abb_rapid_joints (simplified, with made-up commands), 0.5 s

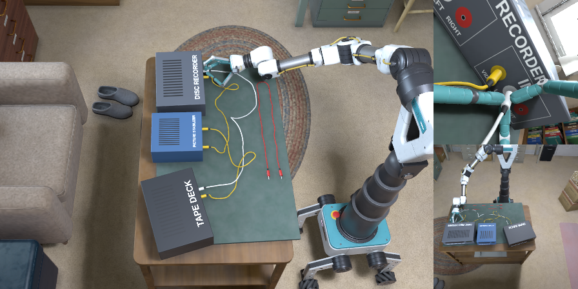R joints 8 49 -20 70 46 1 67, 683 -612 40, 94 -5 -33, 12 -87 48, 7, tips 0 -8 165, 11 7 164, -9 3 166. Torso joints 433. Base. Camera 795 769 1785, -7 -50 -86, -99 10 2
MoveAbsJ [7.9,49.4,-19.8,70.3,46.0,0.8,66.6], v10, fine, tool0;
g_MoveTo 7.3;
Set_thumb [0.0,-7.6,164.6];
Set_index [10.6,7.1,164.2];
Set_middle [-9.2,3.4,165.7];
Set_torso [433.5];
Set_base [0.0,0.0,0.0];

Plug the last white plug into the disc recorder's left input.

MoveAbsJ [9.5,49.0,-21.1,69.3,46.2,0.7,66.5], v20, fine, tool0;
g_MoveTo 0.0;
Set_thumb [0.0,2.5,158.7];
Set_index [-4.2,-2.3,158.3];
Set_middle [6.0,-3.2,157.8];
Set_base [0.1,-0.2,0.0];
